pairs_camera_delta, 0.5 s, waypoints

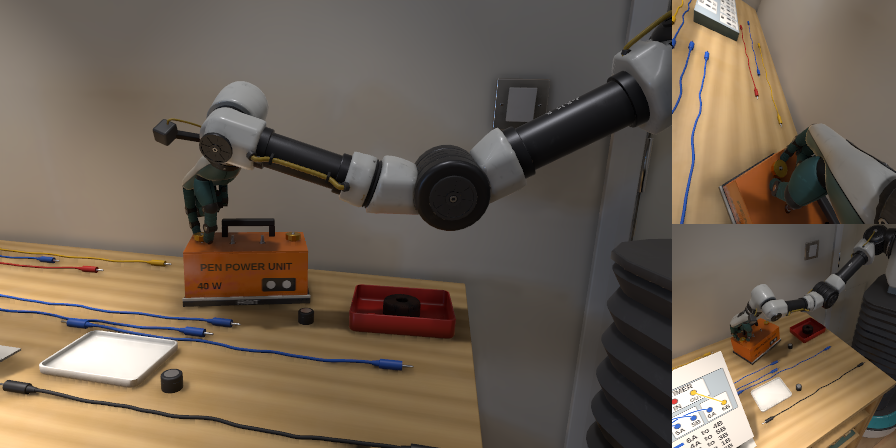R -219 13 827, -2 97 24, -63 -20 75, 16, tips 16 25 124, 15 69 126, 7 44 64, -10 42 56, -22 41 51. Base. Camera 1138, 3 -97 -23

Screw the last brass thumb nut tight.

position x=+0 y=-1 z=+0 rotation rx=+1.3 ry=-57.3 rz=-13.4 grip=-1 thumb thumb_x=-1 thumb_y=+0 thumb_z=+0 index index_x=+0 index_y=-1 index_z=-1 middle middle_x=+0 middle_y=-1 middle_z=+7 ring ring_x=+0 ring_y=-1 ring_z=+8 little little_x=+1 little_y=-1 little_z=+5 | base forward=+0 left=+0 turn_left=+0.0
